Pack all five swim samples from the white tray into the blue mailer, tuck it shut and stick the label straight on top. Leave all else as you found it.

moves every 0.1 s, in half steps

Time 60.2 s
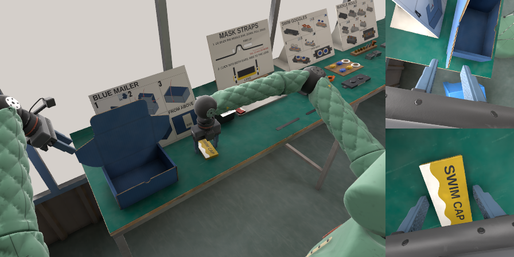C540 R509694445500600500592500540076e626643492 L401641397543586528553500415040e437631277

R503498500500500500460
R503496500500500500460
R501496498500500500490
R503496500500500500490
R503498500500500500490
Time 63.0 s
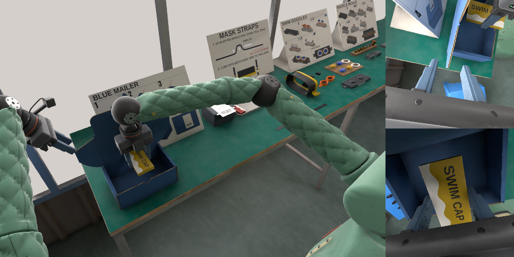C540 R447666402501600500585499553057e564628448 L401641397543586528553500415040e437631277

R442506480
R472500491
R492498497
hold
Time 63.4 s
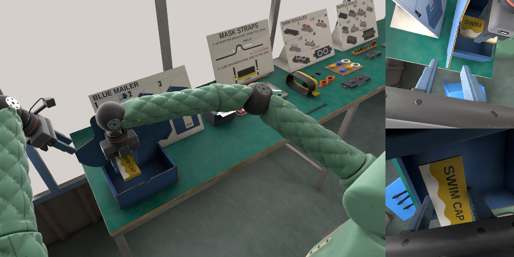C540 R439667399500600500585500553057e558630441 L401641397543586528553500415040e437631277

hold
R498534506
R494572511500502500500e482544504
R494592511e483552509
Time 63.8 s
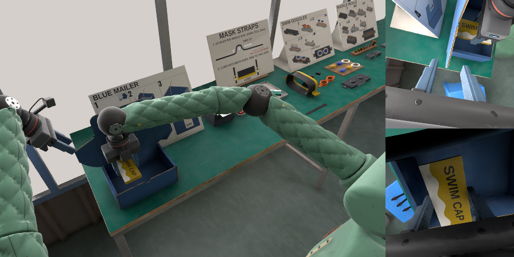C540 R438675400500600500585500553057e557633443 L401640397543586528554500416040e437631277

R498582506e484548508
R502574501
R504558498
R503536500
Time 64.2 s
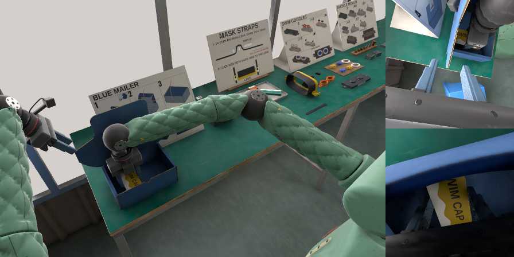C540 R438691401500600500585500553057e556640446 L401641397543586528553500415040e437631277

R503514500500500500510
R503502500500500500509
hold
hold
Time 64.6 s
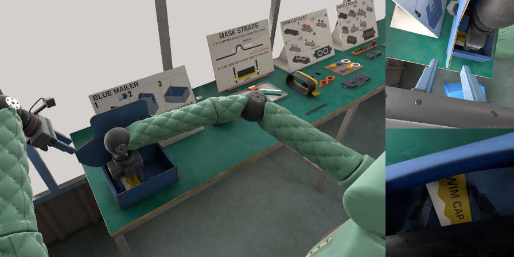C540 R438693401500600500585500553066e556641446 L401641397543586528553500415040e437631277

hold
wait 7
R504470498
R504440498
R504410498
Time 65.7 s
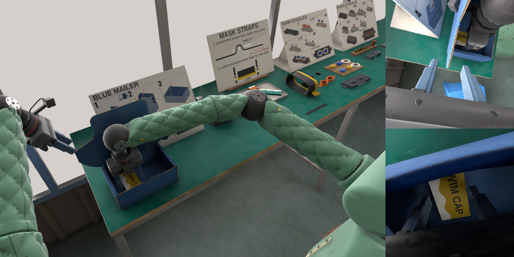C540 R438688400500600500585500553066e557639445 L401641397543586528553500415040e437631277

R510398500
R539404512500506500500
R572426528500514500500
R594448542500524500500
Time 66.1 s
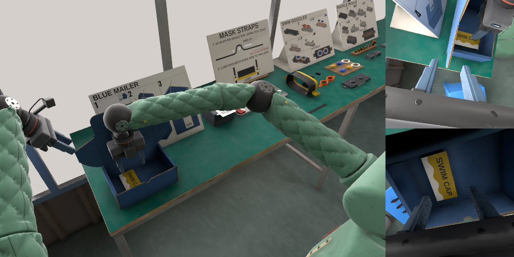C540 R445670403500600501587500549066e563630448 L401641397544586528553500415040e437631277

R603460547500532500500e576472561
R603470549498536499500e579476561
R604472552498538499500e583480559
R601476555498538499500
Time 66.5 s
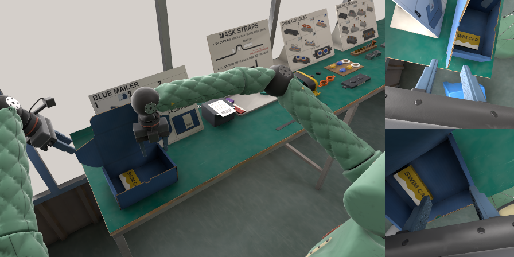C540 R465663413500600500596500526066e582623461 L401640397543586528553500416040e437631277

R600476560500536500500
R598478563500536500500
R597480565500536500500e583492544
R593482569500536497500e586492539
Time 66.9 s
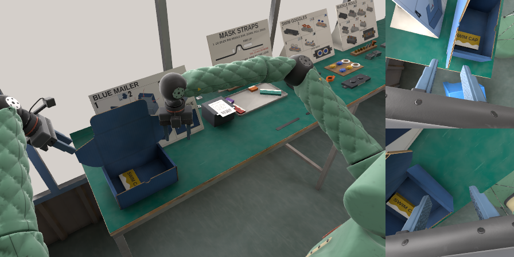C540 R485659426499600500600501501066e602619472 L401640397543586528553500415040e437631277

R592480574500536497500e586494536
R590482577498538499500e586502536
R586484579500538500500e584504532
R582486581500536500500e580506527
